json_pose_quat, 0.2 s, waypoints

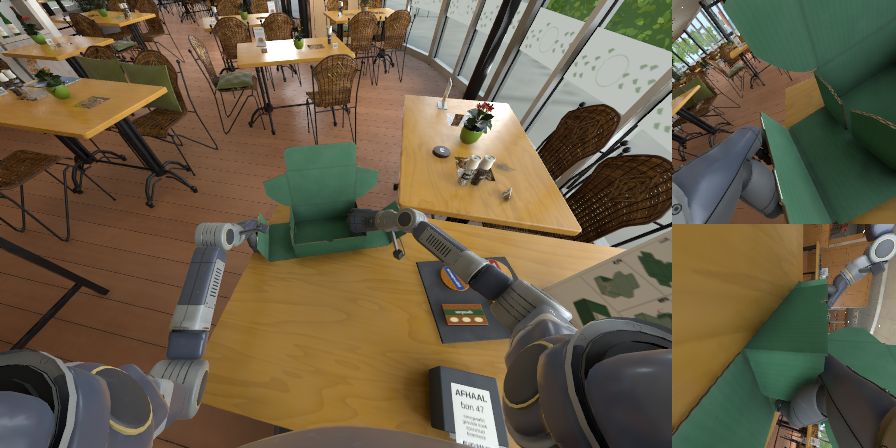R 609 -104 26, 71 6 -70, -8 100 0, 0, tips 12 37 124, 21 48 125, 2 49 124, -12 49 121, -27 54 109. L 547 237 16, 2 -13 -99, -99 -10 0, 52, tips 15 -14 124, 21 -80 126, 4 -80 125, -12 -81 122, -28 -82 109. Base. Head -3 52. Camera 107 -3 657, 62 -3 -78, -5 -100 0
{"right": {"position": [0.609, -0.104, 0.026], "rotation": [0.386, -0.038, 0.921, 0.016], "gripper": 0.000, "thumb": [0.012, 0.037, 0.124], "index": [0.021, 0.048, 0.125], "middle": [0.002, 0.049, 0.124], "ring": [-0.012, 0.049, 0.121], "little": [-0.027, 0.054, 0.109]}, "left": {"position": [0.547, 0.237, 0.016], "rotation": [0.044, 0.740, -0.669, 0.050], "gripper": 0.052, "thumb": [0.015, -0.014, 0.124], "index": [0.021, -0.080, 0.126], "middle": [0.004, -0.080, 0.125], "ring": [-0.012, -0.081, 0.122], "little": [-0.028, -0.082, 0.109]}, "base": [0.000, 0.000, 0.000], "head": [-0.051, 0.900]}

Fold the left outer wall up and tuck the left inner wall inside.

{"right": {"position": [0.608, -0.102, 0.019], "rotation": [0.409, -0.042, 0.912, 0.020], "thumb": [0.021, 0.080, 0.099], "index": [0.018, 0.024, 0.112], "middle": [0.005, 0.040, 0.120], "ring": [-0.011, 0.045, 0.119], "little": [-0.027, 0.053, 0.109]}, "left": {"position": [0.550, 0.222, 0.022], "rotation": [0.030, 0.741, -0.670, 0.035], "thumb": [0.015, -0.013, 0.124], "ring": [-0.012, -0.081, 0.121], "little": [-0.028, -0.083, 0.110]}, "head": [-0.049, 0.899]}
